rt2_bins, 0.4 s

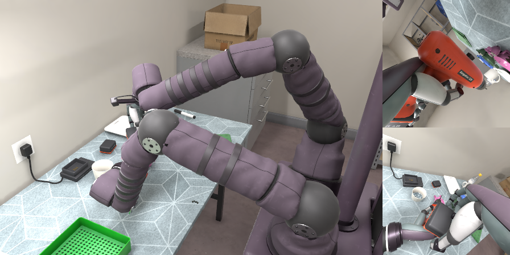R 619 4 956, 0 0 -100, 74 -67 0, 59, tips 15 -10 140, 15 93 140, 7 35 80, -9 32 70, -22 32 62. L 676 -56 866, 62 -77 15, 77 64 9, 0, tips 46 -40 131, 20 -39 133, 4 -25 73, -10 -23 67, -19 -19 79. Camera 85 770 1505, 35 -79 -50, -91 -42 2

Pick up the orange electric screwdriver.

0 128 128 128 128 128 128 124 128 128 128 128 128 128 128 128 128 128 128 128 128 128 128 128 128 128 128 128 128 255 136 128 126 128 128 128 132 128 128 131 128 127 128 127 124
